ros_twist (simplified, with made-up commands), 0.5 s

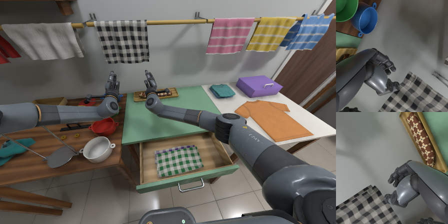R 774 47 1041, 68 31 66, 72 -15 -67, 30, tips 16 23 124, 26 70 125, 6 70 125, -13 40 67. L 762 245 1050, 72 -18 67, -69 -30 66, 30, tips 17 -24 123, 26 -70 125, 6 -70 125, -13 -40 66. Base. Head -6 45. Camera 131 -8 1354, 71 -7 -70, -10 -100 0

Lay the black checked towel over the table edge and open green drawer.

right_twist: {linear: {x: 0.019, y: 0.003, z: 0.007}, angular: {x: 0.00, y: 0.00, z: 0.00}}
right_gripper: {position: 0.030}
right_thumb: {thumb_x: 0.000, thumb_y: 0.000, thumb_z: 0.000}
right_index: {index_x: 0.000, index_y: 0.000, index_z: 0.000}
right_middle: {middle_x: 0.000, middle_y: 0.000, middle_z: 0.000}
right_ring: {ring_x: 0.000, ring_y: 0.000, ring_z: 0.000}
left_twist: {linear: {x: 0.016, y: 0.006, z: 0.004}, angular: {x: 0.00, y: 0.00, z: 0.00}}
left_gripper: {position: 0.030}
left_thumb: {thumb_x: 0.000, thumb_y: 0.000, thumb_z: 0.000}
left_index: {index_x: 0.000, index_y: 0.000, index_z: 0.000}
left_middle: {middle_x: 0.000, middle_y: 0.000, middle_z: 0.000}
left_ring: {ring_x: 0.000, ring_y: 0.000, ring_z: 0.000}
cmd_vel: {linear: {x: 0.000, y: 0.000}, angular: {z: 0.000}}
head: {pan: 0.00, tilt: 0.00}
